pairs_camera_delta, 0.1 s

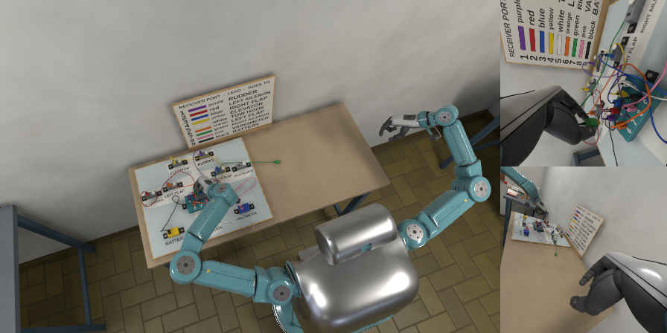R 555 -123 1282, -26 54 80, -85 -52 7, 15, tips 15 26 124, 15 68 126, 7 44 74. L -220 113 1293, -58 51 64, 33 86 -39, 4, tips 15 -34 124, 16 -60 125, 7 -45 62. Base. Camera 1356, -2 -43 -90

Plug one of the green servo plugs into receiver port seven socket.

R: position x=+0 y=+0 z=+0 grip=+1 thumb thumb_x=+0 thumb_y=-1 thumb_z=+1 index index_x=+0 index_y=+0 index_z=+0 middle middle_x=+0 middle_y=+0 middle_z=+0 | L: position x=+1 y=+6 z=+14 grip=-4 thumb thumb_x=+0 thumb_y=-9 thumb_z=-3 index index_x=+1 index_y=+9 index_z=-3 middle middle_x=+0 middle_y=+0 middle_z=+0
